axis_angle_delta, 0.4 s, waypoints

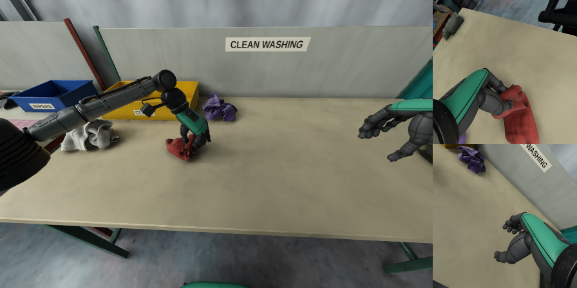R 440 -359 1001, 0 1 -100, 100 10 0, 59, tips 15 10 124, 21 84 126, 4 84 126, -12 85 122, -28 87 109. L 541 108 879, 5 17 -98, 27 95 18, 10, tips 16 -26 125, 21 -50 126, 4 -51 126, -12 -48 122, -28 -90 109. Base. Head 3 32. Camera 177 4 1233, 73 4 -68, 5 -100 -1

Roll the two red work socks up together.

right position: 0.0 0.0 0.0; gripper: 5.9; thumb: 0.0 0.0 0.0; index: 0.0 0.0 0.0; middle: 0.0 0.0 0.0; ring: 0.0 0.0 0.0
left position: 0.1 0.4 0.4; rotation: -0.94 0.32 -0.09 11.2; gripper: 0.0; thumb: 0.1 -1.7 -0.4; index: -0.1 0.7 -0.2; middle: 0.1 0.4 -0.1; ring: 0.0 0.1 0.0; little: 0.0 0.0 0.0
base: 0.0 0.0 0.0
